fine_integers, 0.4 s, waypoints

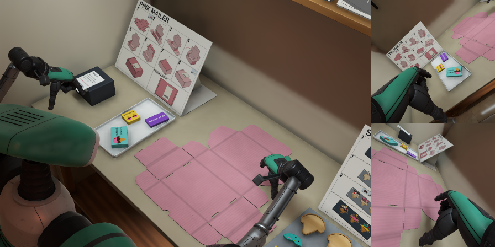R 695 -146 91, 8 15 -98, 49 86 18, 70, tips 15 -11 123, 15 104 124, 6 44 74, -10 40 66, -21 39 60. L 384 454 211, 0 -1 -100, -100 6 -1, 70, tips 15 11 123, 15 -104 124, 6 -43 75, -10 -41 66, -22 -39 60. Base. Camera -157 -726 1250, 49 55 -68, 75 -67 0
69494,-14632,9119,7879,29864,2652,6960,1521,-1069,12332,1534,10430,12405,614,4351,7442,-952,4018,6647,-2100,3938,5994,38411,45419,21121,21489,-22896,138,7027,1514,1146,12325,1493,-10447,12407,603,-4315,7469,-1025,-4056,6636,-2164,-3914,6009,0,0,0

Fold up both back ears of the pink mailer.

69520,-14668,8878,7887,29871,2649,5725,1518,-373,12509,1533,9649,12594,615,4350,7337,-1051,4019,6580,-2092,3942,5894,45976,38660,18492,18583,-25445,823,5817,1516,209,12529,1494,-9479,12661,604,-4314,7365,-1028,-4059,6528,-2101,-3915,5906,1,-12,0
